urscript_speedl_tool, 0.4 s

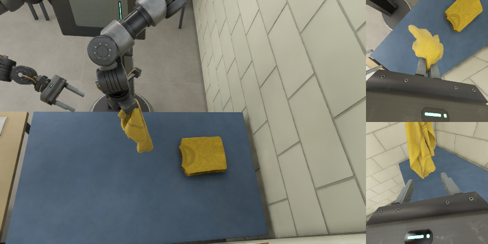R -302 924 534, 90 33 -29, -30 0 -95, 68. L -81 782 439, 13 98 11, 67 0 -75, 6. Base. Camera 2075, 13 88 45, 99 -15 0

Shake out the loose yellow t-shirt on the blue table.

speedl(in_tool([0.035, 0.007, 0.047, 0.01, 0.08, 0.01]), a=5) # right
rq_move(111) # right
speedl(in_tool([0.001, 0.008, -0.001, -0.13, 0.00, 0.73]), a=5) # left
rq_move(239) # left
set_base([0.000, 0.000, 0.000])
